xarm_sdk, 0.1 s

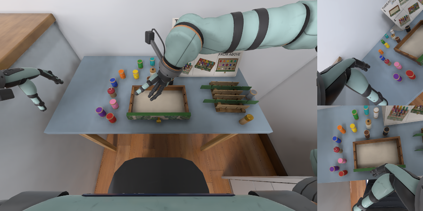R 360 46 224, -43 74 -52, 44 -33 -83, 81, tips 13 -10 103, 18 89 104, 3 90 105. L 339 323 258, 0 0 -100, -100 0 0, 81, tips 13 10 103, 18 -89 104, 3 -89 105. Base. Head 0 52. Camera 131 2 534, 52 0 -86, 0 -100 0
right.set_servo_cartesian([360.2, 45.8, 223.7, -121.9, -10.6, 36.8])
right.set_gripper_position(850)
right.move_thumb(12.7, -10.5, 103.3)
right.move_index(17.8, 89.1, 104.2)
right.move_middle(3.4, 89.7, 105.2)
left.set_servo_cartesian([338.9, 322.7, 258.4, 179.9, -0.1, -90.0])
left.set_gripper_position(850)
left.move_thumb(12.7, 10.3, 103.3)
left.move_index(17.8, -89.0, 104.3)
left.move_middle(3.4, -89.5, 105.3)
base.move(0.0, 0.0, 0.0)
head.move(-0.1, 51.6)

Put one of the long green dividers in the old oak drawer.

right.set_servo_cartesian([379.3, 55.9, 253.9, -100.9, 4.4, 12.5])
right.move_thumb(12.6, -10.3, 103.3)
right.move_index(17.8, 89.0, 104.3)
right.move_middle(3.4, 89.6, 105.3)
left.set_servo_cartesian([338.5, 322.7, 258.0, 179.9, -0.2, -90.0])
